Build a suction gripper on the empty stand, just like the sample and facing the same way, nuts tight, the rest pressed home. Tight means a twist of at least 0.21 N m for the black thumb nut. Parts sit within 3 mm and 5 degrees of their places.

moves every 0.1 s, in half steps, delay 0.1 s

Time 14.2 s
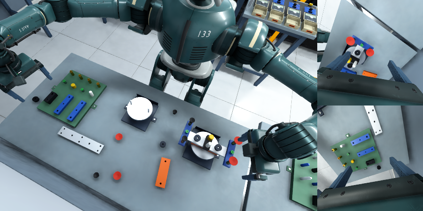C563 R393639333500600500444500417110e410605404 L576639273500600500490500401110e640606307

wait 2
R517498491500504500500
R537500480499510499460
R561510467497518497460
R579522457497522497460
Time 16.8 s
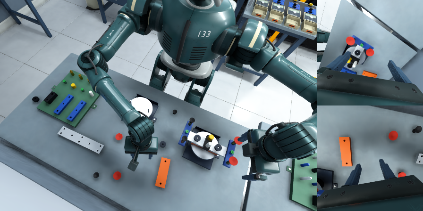C563 R497672278499598480400500503053e450620348 L576639273500600500490500401110e640606307

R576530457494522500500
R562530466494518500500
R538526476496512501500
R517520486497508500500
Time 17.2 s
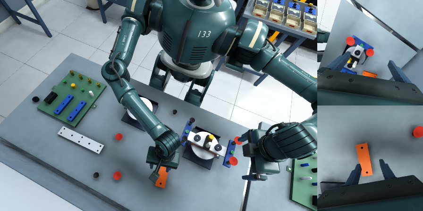C563 R514679268495597477402500520053e471622341 L576639273500600500490500401110e640606307

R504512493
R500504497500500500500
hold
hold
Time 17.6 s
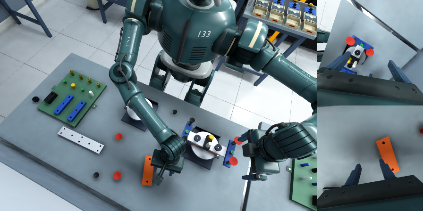C563 R516682266495597477403500523053e475623340 L576639273500600500490500401110e640606307

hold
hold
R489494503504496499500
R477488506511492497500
